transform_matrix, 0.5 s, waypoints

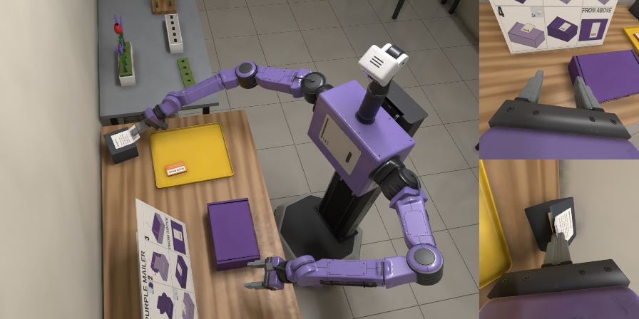R 719 -573 872, 86 -3 -50, 50 -2 86, 0. L 608 220 935, 60 -48 -64, -62 -78 0, 60. Base. Camera 911 557 2274, -31 -47 -83, -87 49 5
right matrix: 0.037 0.502 0.864 0.719 0.999 -0.016 -0.033 -0.573 -0.002 0.865 -0.502 0.872; gripper: 0.000
left matrix: 0.502 -0.622 0.601 0.608 -0.398 -0.783 -0.479 0.220 0.768 0.002 -0.640 0.935; gripper: 0.060
base: 0.000 0.000 0.000

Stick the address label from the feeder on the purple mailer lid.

right matrix: 0.037 0.502 0.864 0.720 0.999 -0.016 -0.033 -0.561 -0.003 0.864 -0.503 0.946
left matrix: 0.502 -0.622 0.601 0.607 -0.398 -0.783 -0.479 0.219 0.768 0.001 -0.640 0.935
